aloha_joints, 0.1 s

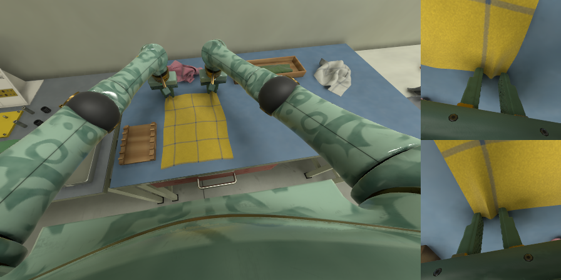R joints 72 -1 -55 32 69 -91 55, 658 -100 875, 20 0 -98, 0 100 0, 24. L joints 74 -2 -58 28 73 -89 51, 661 108 875, 19 0 -98, 1 100 0, 24. Torso joints 349. Base. Camera 125 -10 1366, 47 -7 -88, -15 -99 0
[1.298, -0.030, -1.014, 0.481, 1.275, -1.549, 0.897, 0.22, 1.260, -0.021, -0.957, 0.564, 1.208, -1.581, 0.954, 0.22, 0.349, 0.000, 0.000, 0.000]

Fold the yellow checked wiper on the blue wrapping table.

[1.298, -0.037, -1.016, 0.470, 1.270, -1.536, 0.890, 0.17, 1.262, -0.032, -0.959, 0.549, 1.205, -1.572, 0.949, 0.17, 0.349, 0.000, 0.000, 0.000]
